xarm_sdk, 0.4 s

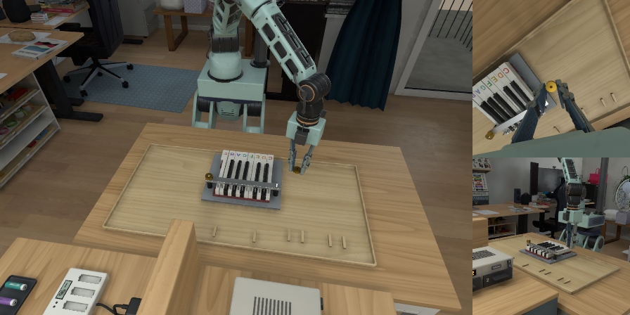R 453 308 113, 0 0 -100, 32 95 0, 25. Base. Camera 1160 209 779, -73 -10 -68, -15 99 0
arm.set_servo_cartesian([452.8, 307.6, 112.6, -179.9, 0.0, 161.5])
arm.set_gripper_position(152)
base.move(0.0, 0.0, 0.0)

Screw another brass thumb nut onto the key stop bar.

arm.set_servo_cartesian([489.6, 260.1, 111.5, -179.9, -0.1, 208.5])
arm.set_gripper_position(0)
base.move(0.0, 0.2, 0.0)
